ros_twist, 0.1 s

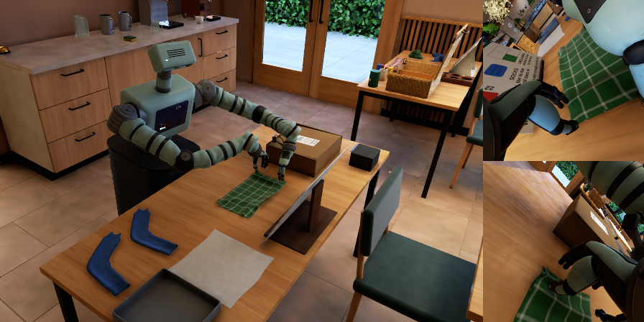R 484 219 40, 0 1 -100, 7 100 1, 35, tips 12 16 105, 18 63 106, 3 64 106. L 600 233 40, 0 2 -100, -41 91 2, 35, tips 12 -15 104, 18 -63 106, 3 -63 106. Base. Camera 1395 -1038 968, -55 67 -50, 77 64 2

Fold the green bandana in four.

right_twist: {linear: {x: -0.001, y: 0.000, z: -0.018}, angular: {x: 0.00, y: 0.00, z: 0.00}}
right_gripper: {position: 0.034}
right_thumb: {thumb_x: 0.000, thumb_y: 0.000, thumb_z: 0.000}
right_index: {index_x: 0.000, index_y: 0.000, index_z: 0.000}
right_middle: {middle_x: 0.000, middle_y: 0.000, middle_z: 0.000}
left_twist: {linear: {x: 0.001, y: -0.001, z: -0.024}, angular: {x: 0.00, y: 0.00, z: 0.00}}
left_gripper: {position: 0.035}
left_thumb: {thumb_x: 0.000, thumb_y: 0.000, thumb_z: 0.000}
left_index: {index_x: 0.000, index_y: 0.000, index_z: 0.000}
left_middle: {middle_x: 0.000, middle_y: 0.000, middle_z: 0.000}
cmd_vel: {linear: {x: 0.000, y: 0.000}, angular: {z: 0.00}}
